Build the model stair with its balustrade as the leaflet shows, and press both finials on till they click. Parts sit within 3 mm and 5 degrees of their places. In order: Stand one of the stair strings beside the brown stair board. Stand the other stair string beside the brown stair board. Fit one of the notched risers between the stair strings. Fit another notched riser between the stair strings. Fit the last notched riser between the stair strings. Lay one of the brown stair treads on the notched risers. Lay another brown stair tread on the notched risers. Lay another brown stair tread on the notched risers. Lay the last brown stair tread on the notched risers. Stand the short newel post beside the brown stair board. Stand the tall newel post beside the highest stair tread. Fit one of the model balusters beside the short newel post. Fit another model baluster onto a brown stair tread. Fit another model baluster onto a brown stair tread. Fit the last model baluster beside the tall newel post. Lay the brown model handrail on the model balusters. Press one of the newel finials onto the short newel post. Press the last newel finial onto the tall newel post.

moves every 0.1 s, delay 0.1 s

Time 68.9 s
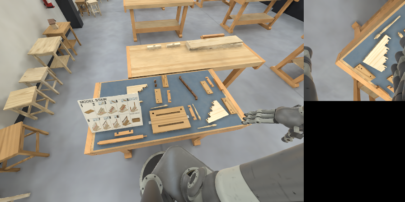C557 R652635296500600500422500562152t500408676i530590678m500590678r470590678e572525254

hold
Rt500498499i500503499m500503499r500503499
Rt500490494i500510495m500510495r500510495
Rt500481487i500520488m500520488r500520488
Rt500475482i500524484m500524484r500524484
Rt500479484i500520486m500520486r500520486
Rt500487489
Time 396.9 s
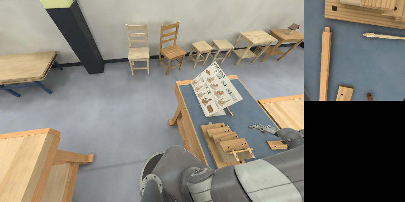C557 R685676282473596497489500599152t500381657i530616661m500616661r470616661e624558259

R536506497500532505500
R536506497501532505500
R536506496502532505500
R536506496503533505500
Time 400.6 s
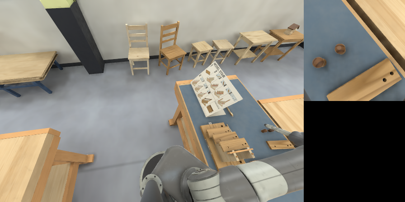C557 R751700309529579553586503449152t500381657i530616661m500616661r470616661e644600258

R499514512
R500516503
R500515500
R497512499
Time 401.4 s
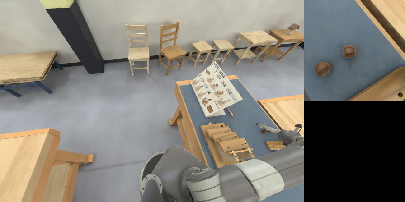C557 R745709312531579553586501449152t500381657i530616661m500616661r470618660e643599260

R475502496
R476501496r500497502
R481501497
R488500499r500495503
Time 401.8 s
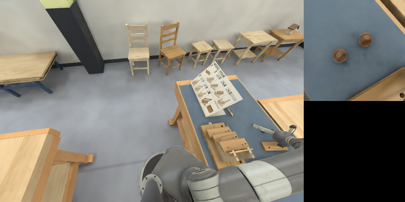C557 R736709310531579553586501449152t500381657i530616661m500616661r470620659e642589257

R496494500
R500488501r500496502
R502486500r500499501
R502488500r500501499
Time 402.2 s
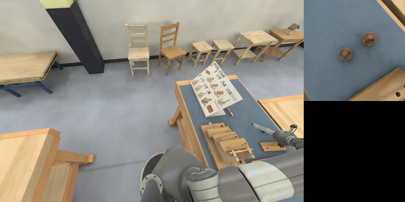C557 R735705310530579553586502449152t500381657i530616661m500616661r470615662e640586257

R501493500r500502499
hold
hold
hold
R501499498498498501500t500508507i500491506m500491506r500490506
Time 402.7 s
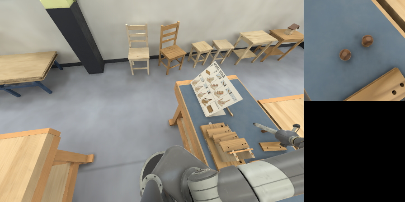C557 R735703310529579554586502449152t500381657i530616661m500616661r470618661e640585257

R501498494496495502500t500512511i500487509m500487509r500487509
R500497489492492503500t500512510r500488508
R500496483487489504500t500505504i500498501m500498501r500498501
R501494479483485505500t500510506i500496502m500496502r500495503
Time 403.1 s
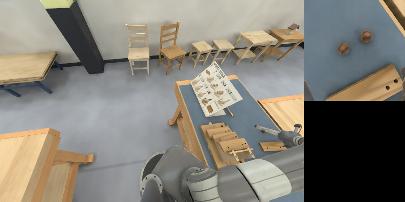C557 R735702306520586547591501459152t500392666i530605669m500605669r470606669e640587262

R501494476480482506500t500504502i500498501m500498501r500498501
R500494473477480505500t500508505i500495503m500495503r500495503
R500494472475480504500t500511505i500494503m500494503r500494503
R500497477478483502500t500512506i500493503m500494503r500493503
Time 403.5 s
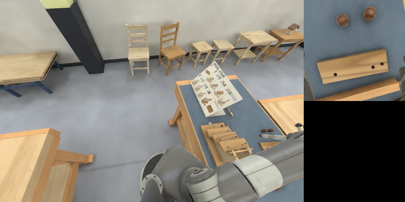C557 R735699293504598519599498487152t500399670i530601671m500601671r470602671e640597267

R499502483483486501500t500508504i500495502r500496502
R499506487489490501500t500503502i500498501m500498501
R500507492493494500500t500489495i500507497m500506498r500507497
R500507496i500506498m500506498r500505498
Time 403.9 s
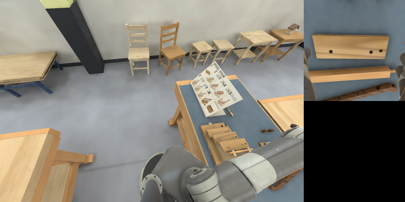C557 R735701287502600501600498503152t500405673i530598672m500598673r470599672e640603270

R499505500i500505498
R499503500m500501499
hold
Rt500499499
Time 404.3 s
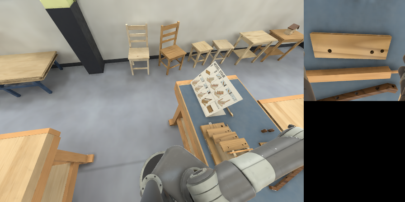C557 R735703287502600501600498504152t500395669i530603671m500603671r470603670e640604270

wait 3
R499504499499499500500
R498509498
R498515498
R499518498
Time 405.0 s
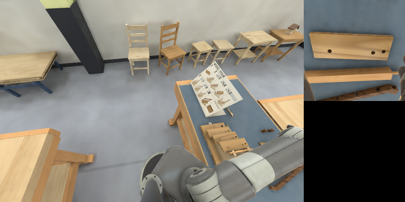C557 R734705286502600500600498505152t500395668i530603671m500603671r470603670e641605270

R500518499
R500516500
R500511500
R500505500
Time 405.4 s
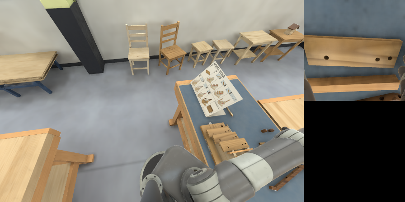C557 R734713286502600500600498505152t500395668i530603671m500603671r470603670e641610270

R499502500
hold
R500501500
hold
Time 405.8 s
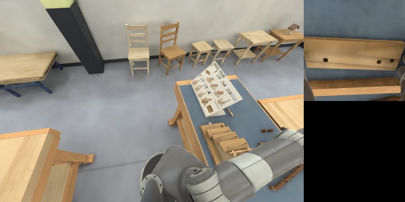C557 R734714286501600500600499505152t500395668i530603671m500603671r470603670e641611270

Rt500503503i500496503m500496503r500496503
Rt500504503i500495503
Rt500506504i500495503m500495503r500495503
Rt500510506i500494504m500494504r500494504
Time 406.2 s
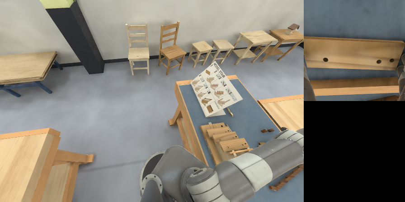C557 R734713286501600500600499505152t500396669i530600673m500600673r470600673e642611270

Rt500509505i500495503m500494503r500494503
Rt500504502i500495503m500494503r500495503
Ri500493503m500493503r500494503
Rt500508504i500497501m500498501r500497501
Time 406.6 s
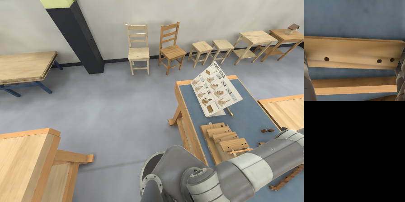C557 R734713286502600500600498505152t500398670i530596675m500596675r470596675e642610270

R500503500t500515507i500495502m500496502r500496502
Rt500522510i500493503m500493503r500493503
R500503500t500522509i500492503m500492503r500492503
Ri500491504m500491504
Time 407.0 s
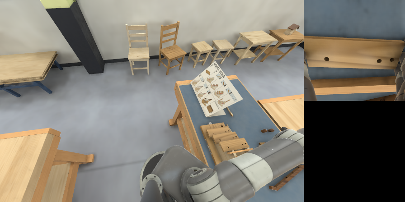C557 R734713286501600500600499505152t500401672i530596675m500596675r470596675e642610270

hold
Rt500519508r500491504
hold
R500500500500500500500
R500498500
R501495500
R499484499500500499500
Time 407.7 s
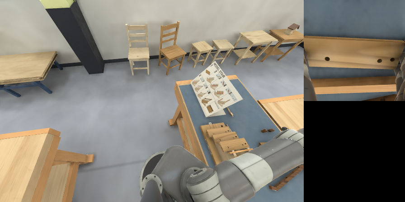C557 R734712286501600500600499505152t500401672i530596675m500596675r470596675e641609269

R496473497500501499500
R491463494500503500500
R484457491501504501500
R476452490501505501500
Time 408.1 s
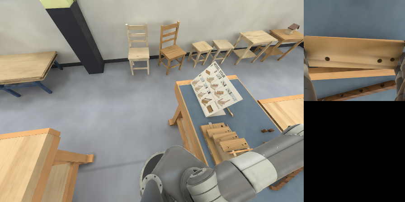C557 R730697283502600501600498501152t500401672i530596675m500596675r470596675e637592271

R467451490501505501500
R459454492501504501500
R453458494501502502500
R448462496501500503500
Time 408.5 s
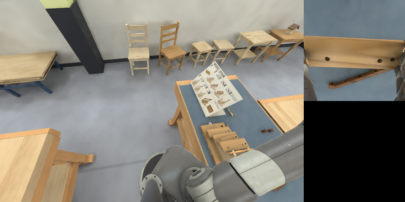C557 R713677280502600503600498495152t500401672i530596675m500596675r470596675e623564272

R444466498
R438470499500498502500
R433472499500496502500
R433476497499495502500
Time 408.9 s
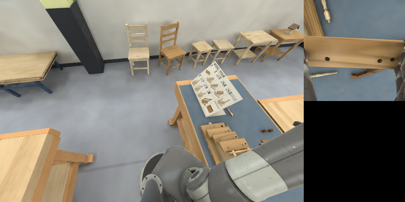C557 R686664279501600505600499498152t500401672i530596675m500596675r470596675e602542268

R435481496498495502500
R437486495498494501500
R439489493498494501500
R443493491498494501500
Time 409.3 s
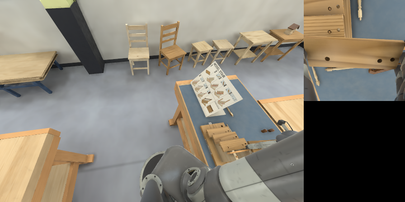C557 R658657277501600503600499507152t500401672i530596675m500596675r470596675e580528258

R450499490498495500500
R461506490498496500500
R472512491498496500500
R484516493
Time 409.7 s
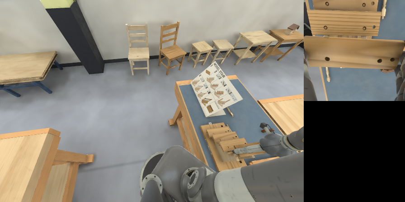C557 R640659272502600501599497514152t500401672i530596675m500596675r470596675e569523249

R493516495499499501500
R497512496
R499508497
R500504498
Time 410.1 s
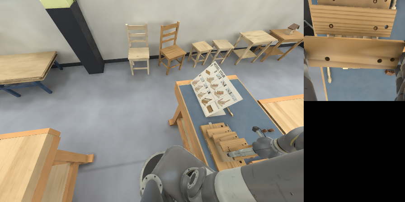C557 R638665270502600500599498515152t500401672i530596675m500596675r470596675e571524251

hold
hold
Rt500517507i500489504m500490504
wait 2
R499498501
R498496501499500500500
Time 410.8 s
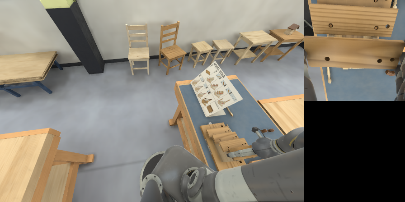C557 R638665270502600500599498515152t500401672i530596675m500596675r470596675e571524252

R498496501
R498497501
R499499498
R500502496
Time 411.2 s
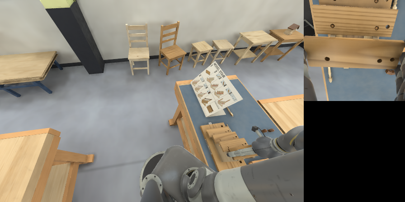C557 R637664271502600499599499515152t500401672i530596675m500596675r470596675e570524251

R501504497
R501504499
R500504500
R499504500
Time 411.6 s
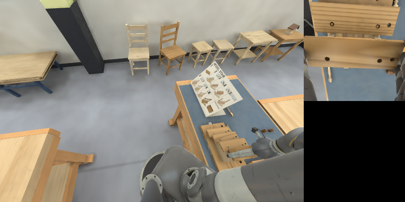C557 R637665269502600499599499515152t500401672i530596675m500596675r470596675e572524252

hold
hold
hold
R500502500
R501503500
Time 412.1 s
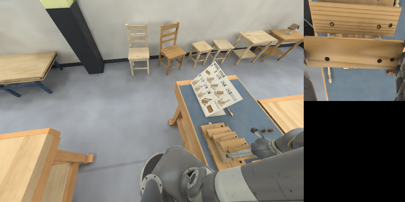C557 R637666269502600499599499515152t500401672i530596675m500596675r470596675e572524252

R500504501
R500504501
hold
hold
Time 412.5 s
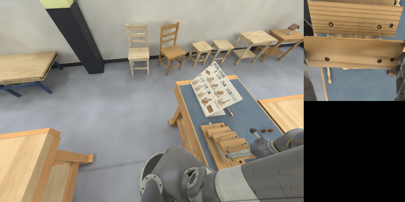C557 R637668269502600499599499515152t500401672i530596675m500596675r470596675e573525253

R500500501
hold
Rt500512506i500492504m500493503r500493503
Rt500504502i500497501m500498501r500498501
Rt500499500i500501500m500501500r500501500
Rt500498498i500502498m500502498r500502498
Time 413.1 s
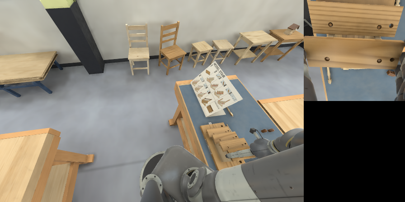C557 R637668269502600499599499515152t500400672i530597675m500597675r470597675e573525253

Rt500497498i500504498m500503498r500503498
Rt500496497i500504497m500504497r500504497
Rt500495497i500505497m500506496r500506496
Rt500497498m500504497
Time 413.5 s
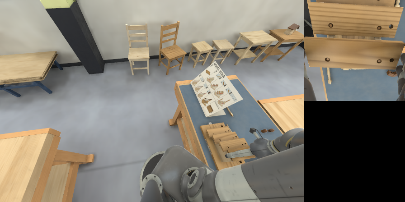C557 R637668270502600499599499515152t500396669i530601672m500601672r470601672e573525253

hold
Ri500501499r500501499
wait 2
R500495500
R500490501
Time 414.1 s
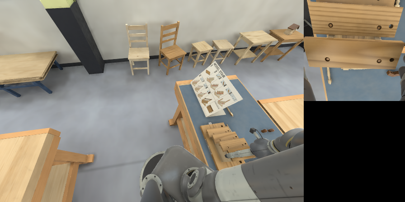C557 R637668270502600499599499515152t500395668i530603671m500603670r470603670e572524253

R499484502
R499480503
R499483502
R500488501
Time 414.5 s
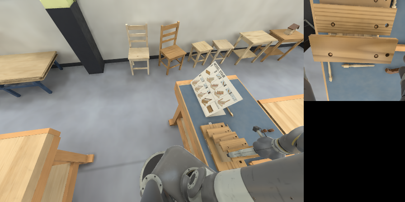C557 R637660271502600499599498515152t500395668i530603670m500603670r470603670e568523248

R501494501
R501498501
hold
hold
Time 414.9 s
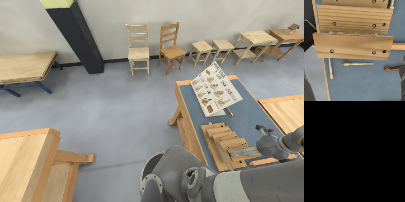C557 R637658271502600499599499515152t500395668i530603670m500603670r470603670e567522247

hold
Rt500502501i500498501m500498501r500498501
Rt500506504i500494504m500494504r500494504
Rt500510506i500490506m500490506r500490506
Rt500511507i500490507m500489507r500489507
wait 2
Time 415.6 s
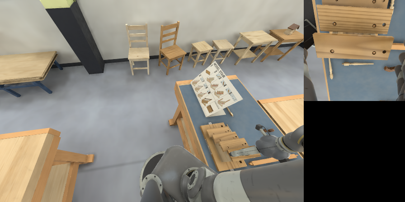C557 R637658271502600499599499515152t500404674i530594677m500593676r470594676e567522247

hold
Ri500499500
Rt500505500i500495500m500496500r500495500
R504499499500499500500t500512500i500487500m500488500r500488500
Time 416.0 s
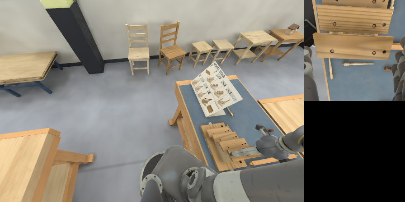C557 R637658271502600499599499515152t500408676i530590678m500589678r470589678e567522247

R510498498499497500500r500488500
R520498495498495499500t500509499i500490499m500490499r500489499
R528498493497493499500t500508499i500490499m500490499r500489499
R534497491497490499500t500507500i500489500m500489500r500488500
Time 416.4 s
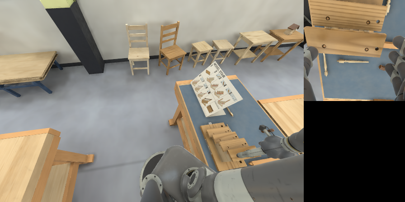C557 R645657269502600497597498522130t500421676i530574678m500575678r470574678e571524251

R538497489497489499500t500507500i500488500m500488500r500487500
R542497486496488499500t500507499i500488500m500488500r500487500e523511518
R544498484496487500500t500508499i500488500m500488500r500487500e526512518
R544499483496486500500t500508499i500488500m500488500r500487500
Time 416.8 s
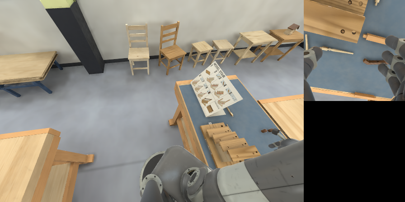C557 R664656263504600492592500540108t500429676i530560678m500560678r470558678e582528258

R544501480496486500500t500509500i500488500m500488500r500487500
R542502478497486501500t500510500i500488500m500488500r500488500
R540503477497486501500t500511500i500488500m500488500r500488500
R539505475497487501500t500511500i500488500m500488500r500488500
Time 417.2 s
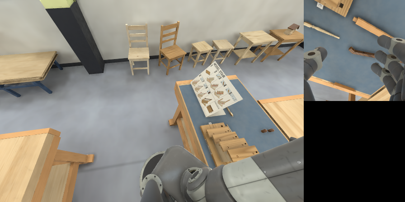C557 R682657253503599487580505559083t500439676i530546678m500546678r470543678e596536260

R537506474498487501500t500511500i500488500m500488500r500488500
R534507473499488502500t500511500i500489500m500489500r500495500
R531507473499488502500t500512500i500495500m500495500r500495500
R531509471499488502500t500512500i500496500m500496500
